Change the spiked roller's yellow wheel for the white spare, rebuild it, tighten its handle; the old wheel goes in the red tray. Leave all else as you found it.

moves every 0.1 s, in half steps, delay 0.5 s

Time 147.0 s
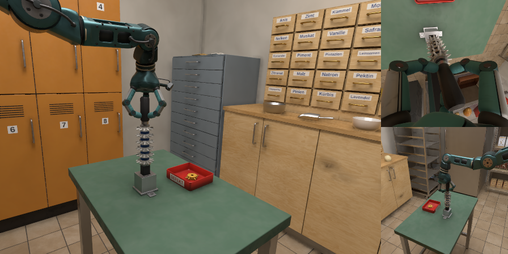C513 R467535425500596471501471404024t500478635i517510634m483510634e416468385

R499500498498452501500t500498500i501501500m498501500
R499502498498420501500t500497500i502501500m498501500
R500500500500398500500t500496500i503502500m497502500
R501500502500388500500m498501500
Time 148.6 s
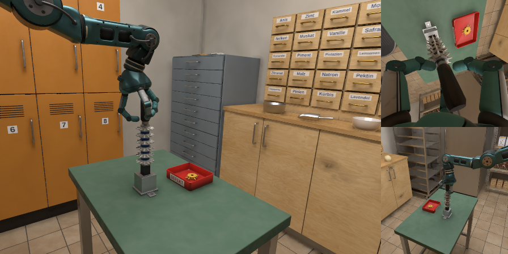C513 R468535426530595501595470504037t500473636i523513636m477513636e416466385

R497500502500386500500
R498500501500386500500
R498500501500384500500
R497500499500384500500
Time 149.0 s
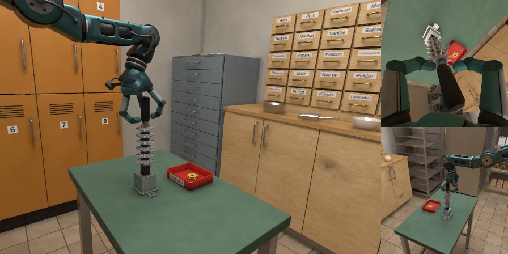C513 R468535426519596522562471573037t500473636i523513636m477513636e416465386

R497500499499386498500
R497500499499386498500
R497502499498384501500
R499500498500386500500
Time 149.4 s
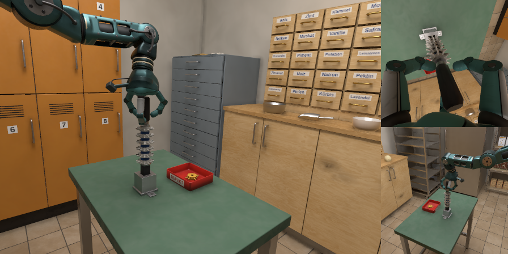C513 R467535427496596529489470595037t500473636i523513636m477513636e416466386

R502498499500390500500t500503500i498499500m502499500
R501500497500408500500i497498499m503498499
R502500499500432500500t500508497i489494494m511494494
R499502498500462500500t500504500i497498500m503498500
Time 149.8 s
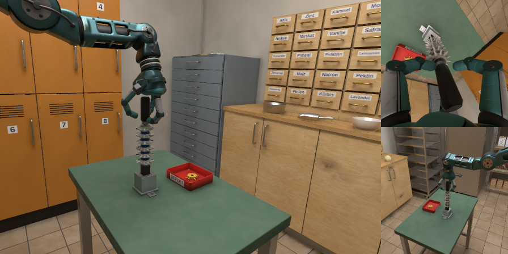C513 R466535426476596517423471556037t500473636i523513636m477513636e415468385

Rt500500501i497499502m500500502
Rt500506497i492495496m508495496
Rt500514490i481489484m519489484
Rt500516489i480489482m521488482
